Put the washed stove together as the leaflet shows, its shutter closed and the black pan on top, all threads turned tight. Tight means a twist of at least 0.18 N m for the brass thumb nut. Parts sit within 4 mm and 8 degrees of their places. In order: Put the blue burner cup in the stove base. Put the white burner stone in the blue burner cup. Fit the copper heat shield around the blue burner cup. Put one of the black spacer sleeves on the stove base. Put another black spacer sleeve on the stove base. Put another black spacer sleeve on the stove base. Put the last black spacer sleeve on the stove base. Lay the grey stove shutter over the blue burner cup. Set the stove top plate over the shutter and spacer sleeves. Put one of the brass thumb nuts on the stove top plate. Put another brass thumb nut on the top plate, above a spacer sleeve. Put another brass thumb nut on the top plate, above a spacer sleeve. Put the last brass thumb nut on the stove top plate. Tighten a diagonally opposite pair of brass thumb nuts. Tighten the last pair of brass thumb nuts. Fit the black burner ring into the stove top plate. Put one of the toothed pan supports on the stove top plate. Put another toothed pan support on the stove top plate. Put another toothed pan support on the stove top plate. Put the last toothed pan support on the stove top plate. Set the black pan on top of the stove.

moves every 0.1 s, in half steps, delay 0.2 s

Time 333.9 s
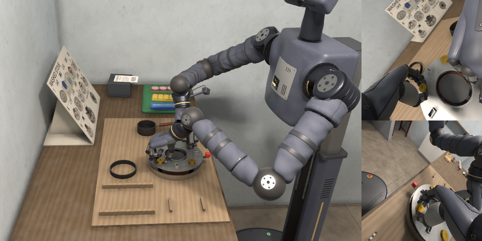C529 R518701575500600501522501402018t515531624i524565625m506565624r490540563l479539557e535664670 L493701545500600499591500459018t516468623i524435625m506435624r490460564l479460558e573677485

R500498500500588500500t503511497i499496499m500495499r500500497l500500498 L498498500502608498500r500500497l500500498
R500500498500590500500r500500497l500500498 L498498500502608500500r500500497l500500498
R500500498500592502500t503510497l500501498 L500498500502610500500
R500498498500592500500m500497499r500501498l500501498 L500498502502610500500i499506499m500506498r500499497l500499498
R500500498502592500500t502509498i499497499l500501498 L500498502500610500500t500488497i499505499l500499498
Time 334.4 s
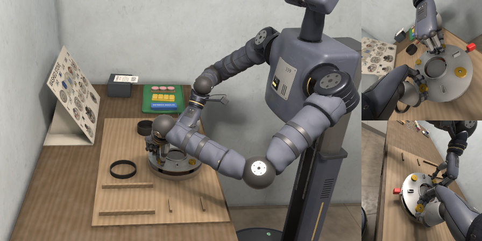C529 R518701575500600500441500419018t515531624i524564625m506564625r490540559l479540554e545672673 L493701545500600499511499401017t515469624i524437625m506436625r490460559l479460554e562665483

R498500498502592500500t502509498r500501498 L500498502500610500500t500489497i499504499m500505498l500499498
R500498498502574500500t502506498i499498499m500498499r500501499 L500498502500590500500t500492498i499503499m500503499e448438577
R500500498502506500500t501503499i500499500m500499500r500500501l500500501 L500498502500508500500t500497499i500501500m500501500r500500501l500500501
R498500498502440500500t501500500i500501500m500501500 L502498500498428500500t500500499i500499500m500499500
R500498500502412500500t500499500i501503500m500503500 L504500498498394500500t500501500i500497500m500497500e563552404
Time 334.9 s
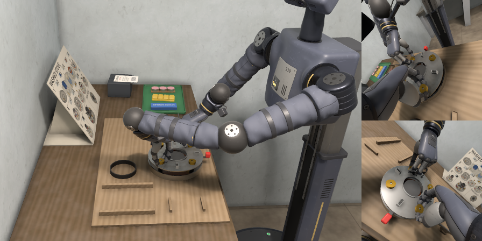C529 R519701574501600499402500479020t515529624i523564625m506564625r491541557l478541551e551687653 L492701545500600500430500428019t516470624i524437625m506436625r490459557l478459552e545650503

R500500500502408500500t499498500i500505500m500505500 L502500498500388502500t501502500i500496500m500496500
R498502502500410500500t499496499i500505500m500505500 L502500498500390502500t501503500i500494500m500495500
R498502504498410500500t499493500i500506501m500506501r500500503l501498503 L502502500502392500500t500507500i500493500m500494500r500500503l501502503
R500500504498412500500m500505500r500500504l500499503 L502500502502396502500r500500504l501501504e561550470
R500498502500414498500t500503500i500499500m500498500r499499507l501499506 L502500500500400502500t500498500i500502500m500502500r500500507l501501506
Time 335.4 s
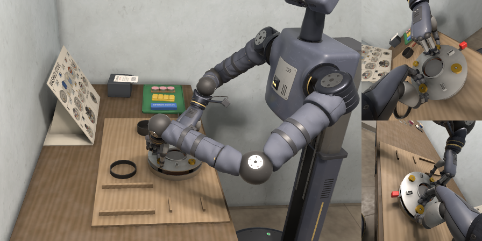C529 R518701574500600501447500415029t515525624i524569625m507569625r491541558l478541553e546674670 L493701545501600499520499402028t515474624i524431625m506431625r490459558l478459553e559661483

R498500500500414498500t500506500i500494500m500495500 L500500500500398500500t500495500m500504500
R496500500500414498500t500506500 L500500500500396500500i500504500m500504500e524542525
R498500500498412500500t500504500i500495500m500495500r500500501 L500500502500394502500t500497500i500504500m500504500
R498500500498412500500t500501500i500499500m500499500 L500498502500394502500t500497500i500505500m500504500
R500498500500464500500t500505499i499497499m500497499r500500499 L500498502500456500500m500504500
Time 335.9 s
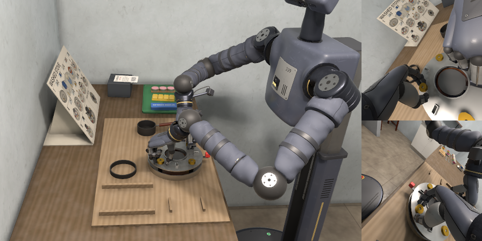C529 R518701575500600501526501404025t515527624i524566626m507567625r490540566l479539559e536663671 L493701545501600500593499462026t515473624i524432625m506432625r490460566l479461560e571672481

R500500500500538500500t501512497i499495498m500495498r500500497l500500497 L500502500498546500500t500499500i500501500m500501500
R502500500500580500500t502517495i499491498m499492497 L502500498498596500500t500495498i499502499m500503498r500500498l500500498
R504498500500588500500r500500497 L504498498500606500500t501488496i499505498m500505497r500500497l500500497
R502500500500586500500i499491498r500500497l501501498 L502500498500604500500t501487496i499507497m500507497
R500500500500584500500l501501498 L498500500502602500500t501488497i499509498r500500497l501500497
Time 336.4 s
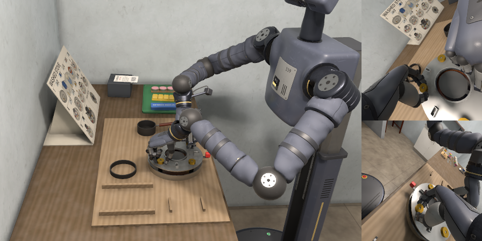C529 R518701575500600501515501401018t514531624i524564625m506563624r490540563l479539557e535663671 L493701545500600499587500450020t515470623i524435625m506435625r490460565l479461559e571673482

R500500500500586500500t502512497i498492498m500496499r500500497l500501498e533540493 L498498500502604498500i499509498r500500497
R500500498500588500500t502511497i498493498l500500498 L500498500502608498500t500488497r500500497l501499498
R500500498500590502500t502510497i499494498m500497499r500501497l500500498 L500498500502610500500r500500497l500500498
R500500498500592502500t502509498i499495499m500498500l500501498 L500498502502610500500l500500498
R498500498500594500500t502508498i499496499m500499500r500501498l500501498 L500500502500610500500t501487496r500499497l500500498
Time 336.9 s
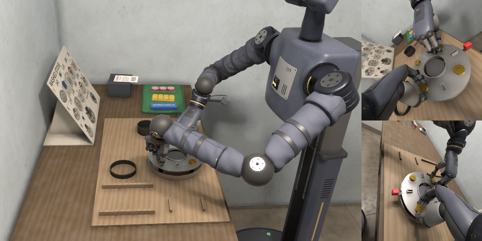C529 R518701575501600500437500422018t514530624i523563625m506562624r490540559l479540553e544671672 L493701545500600500505500400018t515469623i524435625m506436624r490460560l479460555e561662482

R498500498502592500500r500501499 L500500502500612500500t501489497i499507498m500504499l500499498
R500500498502574500500t502508498i500498499m501500500r500501499 L500498502500590500500t501487496m500505499
R500498498502538500500t502507499m501501500r500502500 L500498500500544500500m500504499r499499499l500499499
Lt501487496l500499499
Rl500500501 L502498500t500491497i499505498m500502499r499499499
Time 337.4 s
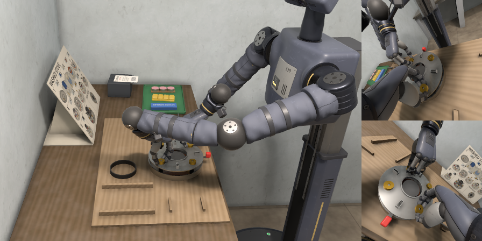C529 R518701575500600499401500488019t514528624i523563625m506562625r490542557l478541551e550686652 L492701545500600501423501436018t516470624i524436625m506437624r491459557l479460552e544648505

Rt503508498m500499499 Lt500490497i499506498r500498499
Rt503507498 Lt500489497l500499500
R498500498500484500500t502504499i500499500m500499500 L500500500500482500500t500494498i499503499m500501499r500499500
R498500498500452500500t500501500i500499500m500500501e485474551 L502500500500442500500t500499500i500501500m500501500r500501500l500501500
R500500498502428500500t500499500i500502500m500502500 L502500498500412500500t500501500i500498500m500499500l500501500
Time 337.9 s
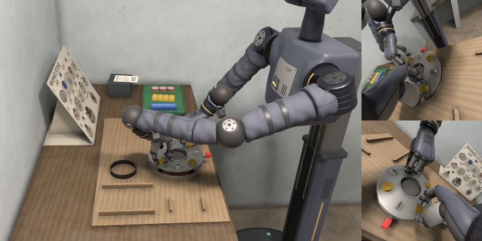C529 R518701575500600500401500488020t514528624i524563625m507563624r490543557l478541552e550687651 L493701545500600500424500435018t515470624i524436625m506437624r490457556l478458551e543647506

R500500500502420500500t499498500i500503500m500504500 L502500498500402500500t501502500i500497500m500497500r500501500
R500500500500420498500t499496500i500504500m500505500 L504500498500400500500t501503500i500495500m500496500
R500502502500420498500t500493500i500507500m500507500r500499501l500499501 L504500498500400500500t501506500i500493500m500493500r500501502l501500501e566538427
R500500502500420500500i500507500m500506500r500499502 L502500498500400500500t500506500m500494500r500503503l501501504
R500500502498420500500t501497500r500497504l501498503 L502502498500400500500i500496500m500495500r500501506l501501503
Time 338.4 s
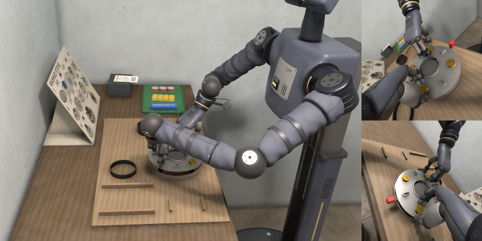C529 R518701574500600501429500429028t514525625i524567625m507568625r490543557l478541552e546677667 L493701545500600499497499400026t515474624i524432625m507433625r490458556l478459551e556660487

R500500500498418498500t501508500i500496501m500496501r500498508l501498507 L502502500500402500500t500495501i500503501m500504501r500500508l501502507
R498500500500418498500t501507500i500496500m500496500l501499506 L502500502500402500500t500495501i500509501
R496500502500420500500t501507500i500495500m500495500 L502500502502400500500t500495500i500504500r500500504e524540517
R498500502498422500500t500502500i500497500 L500500502500400502500t500495500i500505500m500505500
R500500500498452498500t500504499i500497500r500500499 L498500500500440502500t500496499i500502499m500502499r499500500
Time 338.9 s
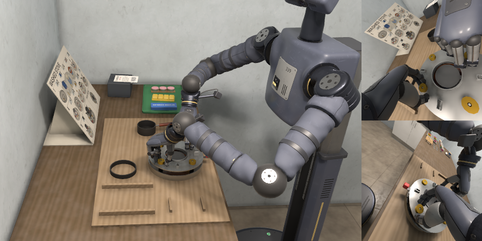C529 R518701575500600501498501400027t515527625i524569625m507568625r490540566l479539559e539664674 L494701545501600500580499439027t515474625i524433626m507432626r490460565l479461559e569667477

R500500500500514498500t501511497i499494498m499495498r500500497l500500498 L500500500500522500500t501491498i499505499m499505498r500500497l500499498
R500500500500562500500t501517495i499491497m499492497 L500502498498582498500t501487496i499506498m499507497l501500497
R502498498500576502500r500500497l501500497 L500500496498600500500t501487496i499506498r500500497l501500497
R502498498500576500500r500500497 L500498496500602500500t499487496i499508498m500508498r500500497l501500497
R500498498500576500500t503515495i499492498r500500497l501501497 L498498498502602498500m500508497r500500497
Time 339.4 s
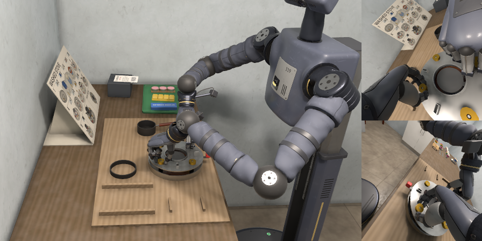C529 R518701575500600500497500400018t514532624i524565625m506564624r490540563l479539558e537662674 L494701545500600499577499436017t517468623i523437625m506435625r490460563l479461557e570669478

R500498498500576500500r500500497 L498498500502604498500r500500497l500500498
R500498498500578502500t503513496r500500497l500500498 L498498500502606500500t499489496i499506498m500506497r500500497l500500498
R498498498500580502500m500496499r500501497l500500498 L498498502502606500500t499490497i499505498m500505498l500499498
R498498498500580500500t503513496i498493498l500500498 L498498502500606500500t499490497i499504499r500499498l500499498
R500498500500560500500t502509498i499496499m500498499r500500499 L500496502500580500500t499493498i500502499m500503499l500500499
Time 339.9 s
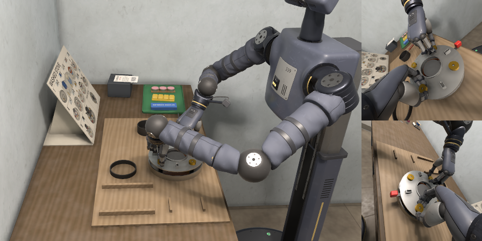C529 R519701575500600500431500428017t514532624i524564625m506563624r491540559l479540554e544672671 L493701544500600500490500401017t516468624i523438625m506436625r490460559l479461553e558659483

R500498500500500502500t500502500i500499500m500499500r500499501l500500501 L502498502500500500500t500498500i500501500m500501500r500500501l500501501
R500500498502444500500t500499500i501501500m500501500 L504500502500426500500t501500500i500498500m500499500
R500500498502422500500t500499500i500503500m500503500 L504498498500396500500t501501500i500497501m500497500
R500500500500420500500t500497500i500504500m500505500 L502498498500394500500t501502500i500495501m500496500
R498500502500420500500t500494500i500505500m500506500r500500501l500500501 L500500500500396500500t500505500i500493500m500496500r500500501l500500501
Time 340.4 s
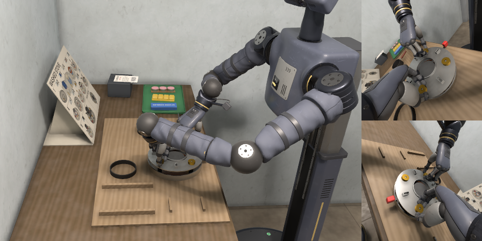C529 R518701575500600500427500432020t515529624i525566625m506564624r491540559l479540553e545676667 L493701545500600500483500401020t516471624i523437625m506434625r491460559l479461553e553657489

R498500502500422500500t500502500i499496500m500502501r499501507l500499506 L500502500500398500500t499500500i501500500m501500500r500500507l500500506e557542472
R498500502500424498500t501508499i499496500m500497500l500499505 L502500502502400500500t499494499i500504499m500503499r500500506e553564508
R500500502500424498500t502515497i499493499m500493499r500501502l500500501 L502500500500398502500t500487498i499508499m500506499r499499502l501499502e541564527
R500500500498422500500t502517495i499493498m500492498r500500497l501501497 L500500500498396500500t501483495i499509498m500509497r500500497l501499497
R500500500498432500500t501514496r500500497 L498498498500408500500t501487496m500509497r500500497l501499497
